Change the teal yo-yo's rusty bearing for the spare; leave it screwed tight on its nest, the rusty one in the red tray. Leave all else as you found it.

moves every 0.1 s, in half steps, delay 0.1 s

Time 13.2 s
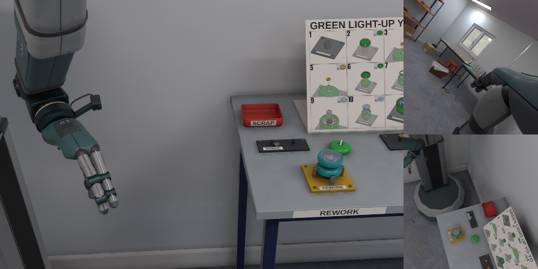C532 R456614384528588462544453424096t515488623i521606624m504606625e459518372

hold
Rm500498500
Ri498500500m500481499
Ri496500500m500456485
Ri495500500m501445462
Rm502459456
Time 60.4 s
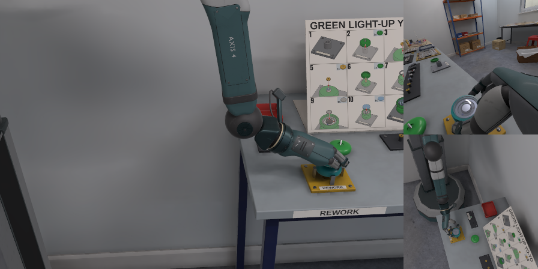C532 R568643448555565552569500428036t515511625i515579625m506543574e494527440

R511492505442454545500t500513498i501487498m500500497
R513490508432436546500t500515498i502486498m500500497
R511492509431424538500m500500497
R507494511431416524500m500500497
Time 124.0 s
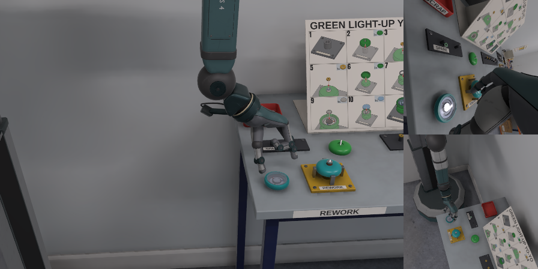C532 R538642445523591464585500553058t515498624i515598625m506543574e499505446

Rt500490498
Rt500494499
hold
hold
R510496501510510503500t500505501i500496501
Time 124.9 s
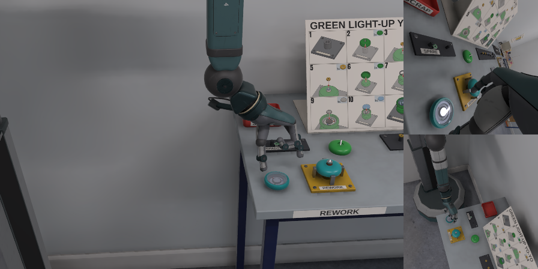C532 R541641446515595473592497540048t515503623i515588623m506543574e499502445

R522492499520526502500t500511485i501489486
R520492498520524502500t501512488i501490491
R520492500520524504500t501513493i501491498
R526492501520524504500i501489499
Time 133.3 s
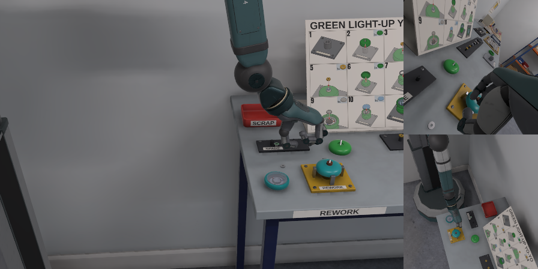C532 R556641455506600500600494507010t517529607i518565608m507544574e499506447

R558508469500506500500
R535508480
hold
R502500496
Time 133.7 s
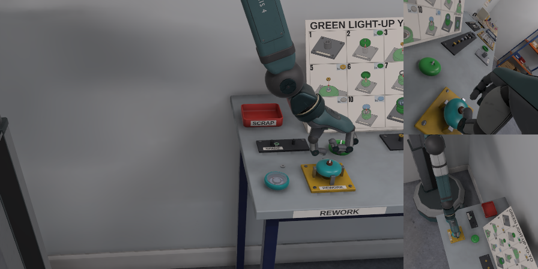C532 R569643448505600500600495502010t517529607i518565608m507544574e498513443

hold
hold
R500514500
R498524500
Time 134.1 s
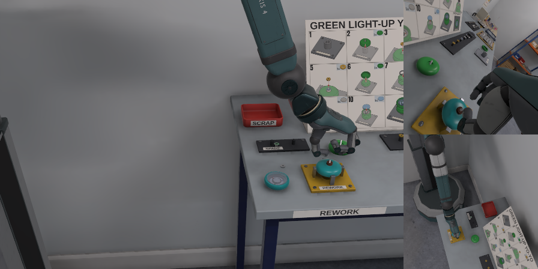C532 R569644448506600500600494502010t517529607i518565608m507544574e498514443

R498524500
R500520498
R500518498
R498514500
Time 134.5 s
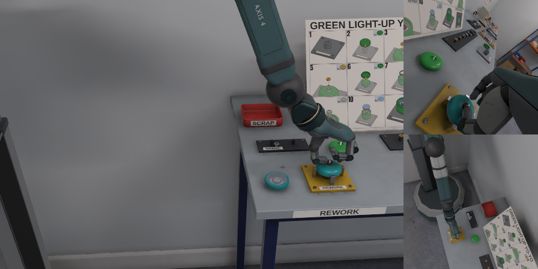C532 R569648448506600500600494502010t517529607i518565608m507544574e497519443

R498508500
hold
hold
Rt501505500i501495500
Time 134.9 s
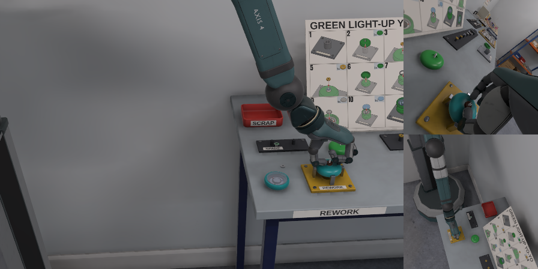C532 R569649448506600500600494502010t517530606i518565608m507544574e496520443

hold
Ri500495500
Rt500497500i500495500
Ri501495500
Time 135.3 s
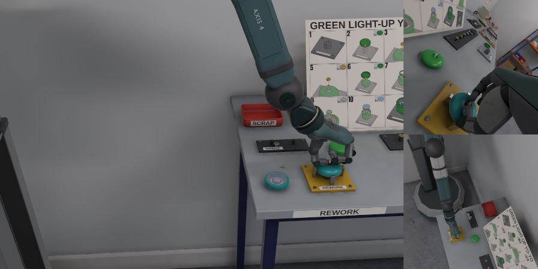C532 R569649448506600500600494502003t518533606i518560608m507544574e496520443

Ri501495500
Ri501495500
Ri500495500
Rt500502499i500497498
Rt500508497i501493495m500500497
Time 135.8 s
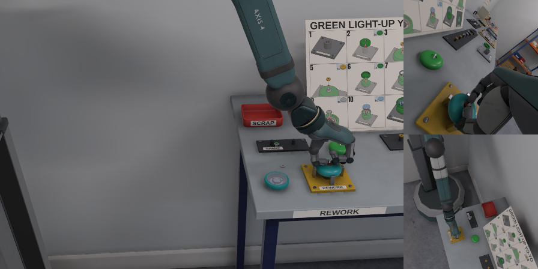C532 R570649448506600500600494502004t518530606i519555609m507544574e496520443

Rt501513495i502489492
Rt502513495i503488492m500500497
Rt502513494i503485491m500500497
Rm500500497
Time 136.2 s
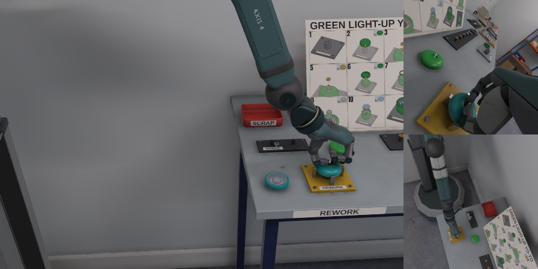C532 R569649448506600500600494502001t518533606i520555608m507544571e496520443

R500504500m500500497
hold
Rm500500497
R500504500502502500500
R500502500510512501500m500500497
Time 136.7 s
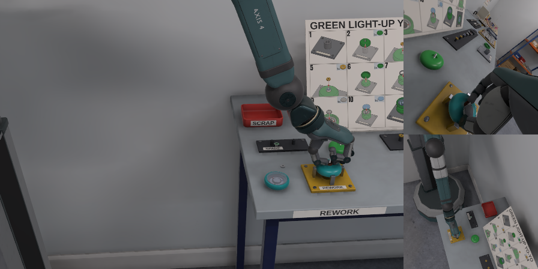C532 R569649448506600500600494502001t518534606i518555609m507544567e496520443

R500500498514518502500
R500498500502504500500i503484489m500501498
R502496502488484499500
R502494502480476500500t500509495i502488492m500501498
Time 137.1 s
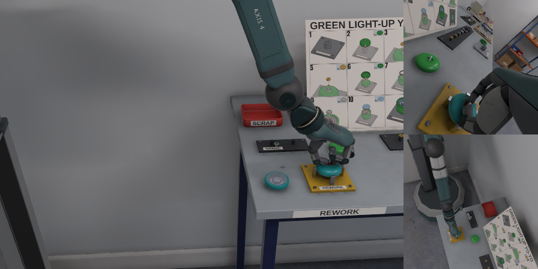C532 R569649448505600503600495497001t518533607i519555609m507545564e497520443

R500494502482478500500t500507495i501489493
R500496500496496500500t500505497i500492495
R500498498510514499500
R500498498510514501500
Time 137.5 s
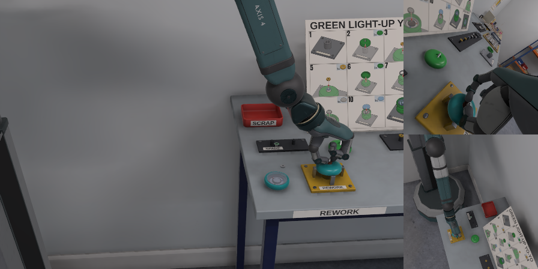C532 R569648448506600497600494506001t517534607i522555609m507545562e497519443

R500498498504506500500
hold
R500500500
Rt501504497i501494496
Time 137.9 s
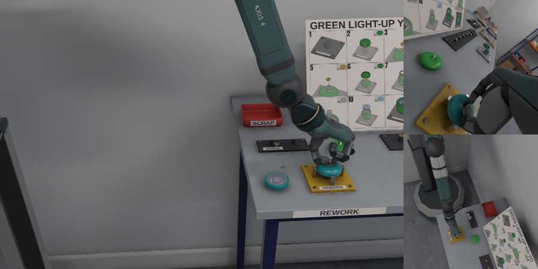C532 R569648448506600500600494502002t518533607i519555609m507545562e497519443

Rt500501499i500498499
Rt500499500i500501500
Rt500496500i500503500
Rt500494500i499506500
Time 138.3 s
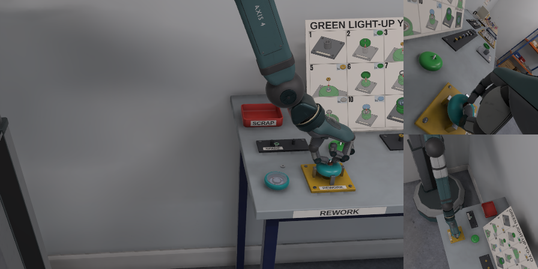C532 R569648448506600500600494502003t518533607i519555609m507545562e497519443

Ri499510499m500499505
Rt500499499i499507499m500498507
Rm499499508
Rm499500506
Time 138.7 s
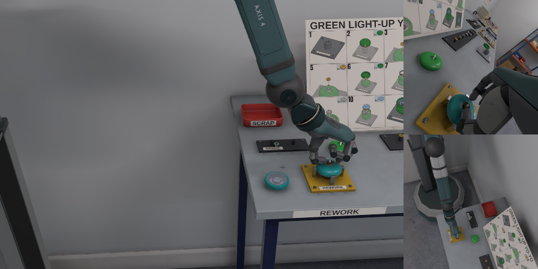C532 R569648448506600500600494502011t518528607i518564608m507544566e497519443

Rt500501500m500500505
Rm500500502
Rm500500502
hold
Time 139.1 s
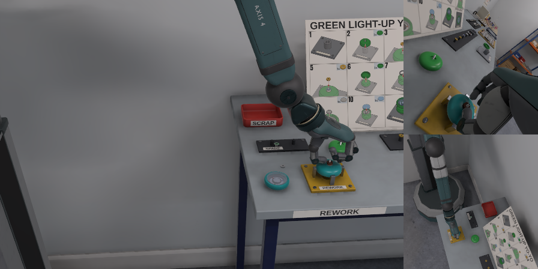C532 R569648448506600500600494502010t518529607i517565608m506543574e497519443

hold
R500506500
R500512500
hold
hold
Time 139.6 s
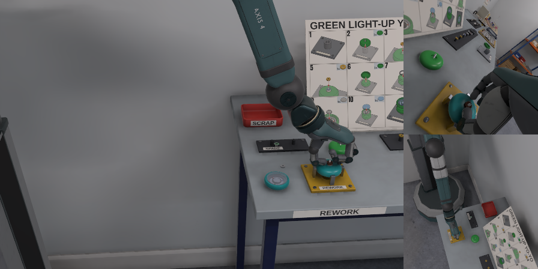C532 R569649448506600500600494502010t518529606i517565608m506543574e496520443

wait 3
Rt500505500i501495500
hold
Rt500504500i501495500
Rt500497500i501495500
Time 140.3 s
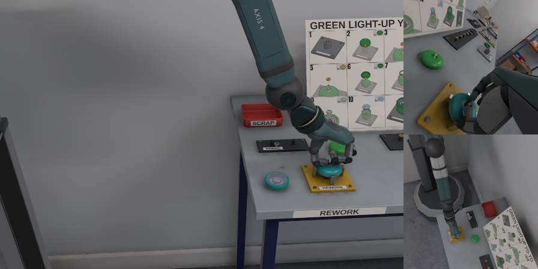C532 R569649448505600500600495502005t518532607i518561608m506543574e496520443

Rt500497500i500495500
Ri500494500
Ri500495499
Ri500499499
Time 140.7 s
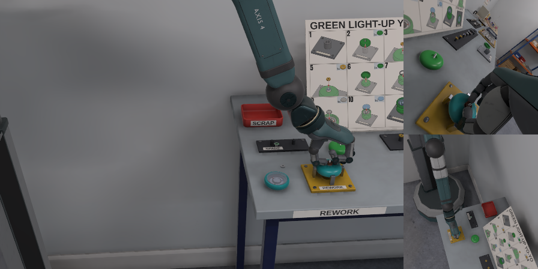C532 R569649448506600500600494502004t518530606i519555608m506543574e496520443

Rt500506498i501495497m500500499
Rt501511495i502491494m500500497
Rt502514493i503488492
Rt501512494m500500497
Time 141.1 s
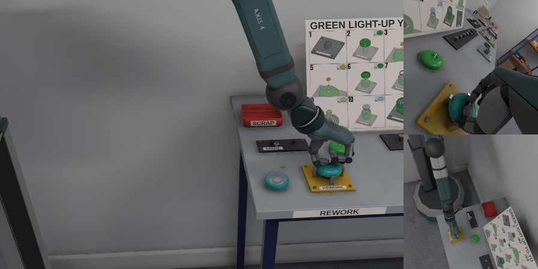C532 R569649448505600500600495502000t518534606i519554608m506543572e496520443

Rt501513494i503486492m500500497
Rt501512494m500500497
Rm500500497
hold
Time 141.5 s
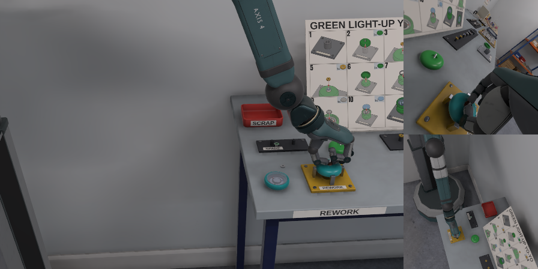C532 R569649448505600500600495502000t518534606i519554608m506543568e496520443

Rm500500497
Rm499499504
Rm499501507
Rm500501507
Rm500502507
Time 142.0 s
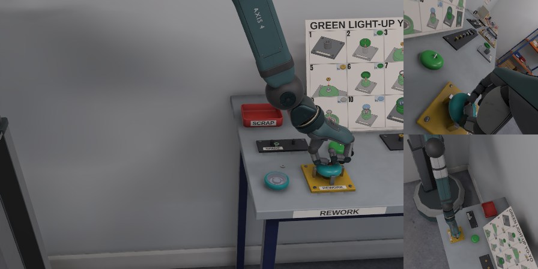C532 R569649448505600500600495502000t518534606i519554608m506543572e496520443

Rm500501507
hold
Rm500500505
Rm500499504
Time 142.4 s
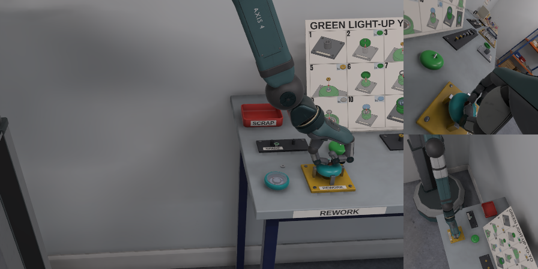C532 R569649448505600500600495502000t518534606i519554608m506544579e496520443

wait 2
Rm500497502
Rm500499504
Rm500500504
Rm500500505
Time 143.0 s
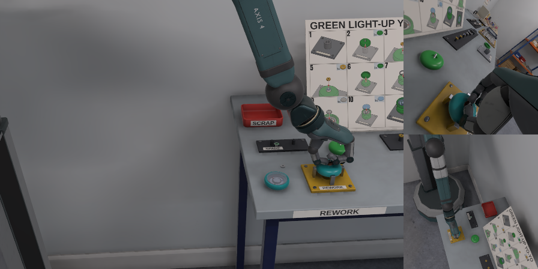C532 R569649448505600500600495502000t518534606i519554608m506542586e496520443

hold
Rm499500504
Rm499500504
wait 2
Rm500500504
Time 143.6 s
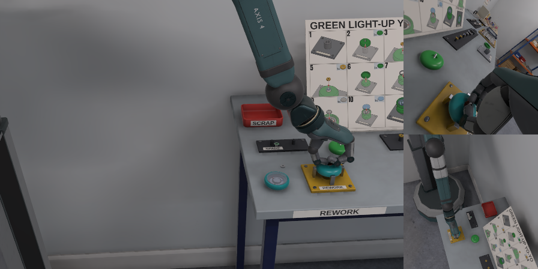C532 R569649448505600500600495502000t518534606i519554608m505541593e496520443

hold
Rm500500504
Rm500500504
Rm500500504
Rm500501504
Rm500501504
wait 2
Rm500501504
hold
Rm500501504
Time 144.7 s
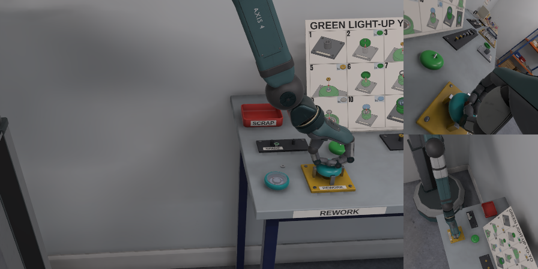C532 R569649448505600500600495502000t518534606i519554608m506541604e496520443

Rm499501504
Rm499501504
Rm500502504
hold
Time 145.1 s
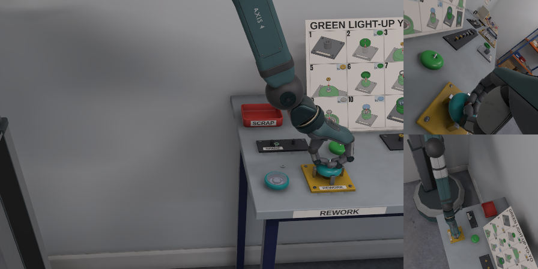C532 R569649448505600500600495502000t518534606i519554608m505542608e496520443

hold
Rt501508495m501504505
Rt500503496
Rm500503504
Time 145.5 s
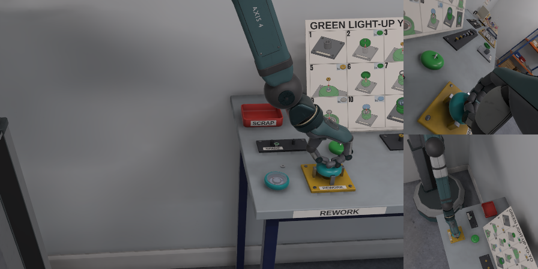C532 R568648448505600500600495502000t518538608i519557610m505542611e497519443

Rm500505505
Ri502489493m500508507
R504506499t501503497i502489493m499510507
R502504500
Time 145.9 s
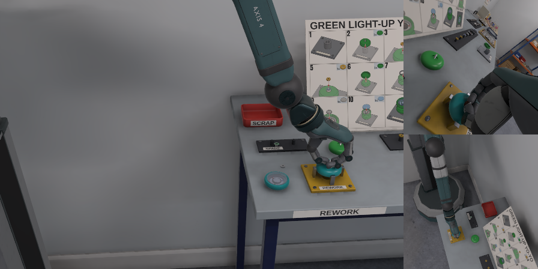C532 R569648448505600500600495502000t517537608i522556610m505542612e497519443

R500502500
R500502500m500503504
R500500500m500503504
R500496502
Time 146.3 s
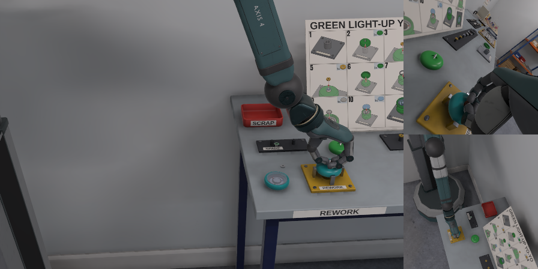C532 R568648448505600500600495502000t517537608i520556610m505544613e497518443

Rm500504505
Rm500505505
Rm500507506
hold
